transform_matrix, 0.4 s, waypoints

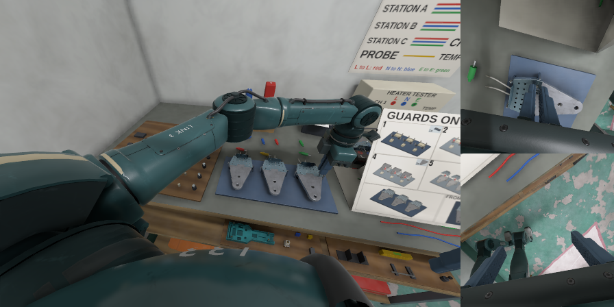R 346 -319 110, 0 0 -100, 0 -100 0, 110. L 544 -61 67, 1 0 -100, -94 -33 -1, 8. Base. Head 29 43. Camera 102 41 450, 64 36 -68, 49 -87 0
right matrix: 1.000 -0.001 0.001 0.346 -0.001 -1.000 0.000 -0.319 0.001 0.000 -1.000 0.110; gripper: 0.110
left matrix: 0.331 -0.944 0.014 0.544 -0.944 -0.331 -0.001 -0.061 0.005 -0.013 -1.000 0.067; gripper: 0.008
base: 0.000 0.000 0.000
head: 0.513 0.751

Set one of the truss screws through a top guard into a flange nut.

right matrix: 1.000 -0.001 0.001 0.346 -0.001 -1.000 0.000 -0.320 0.001 0.000 -1.000 0.109
left matrix: 0.332 -0.943 0.014 0.544 -0.943 -0.332 0.000 -0.061 0.005 -0.013 -1.000 0.064; gripper: 0.000
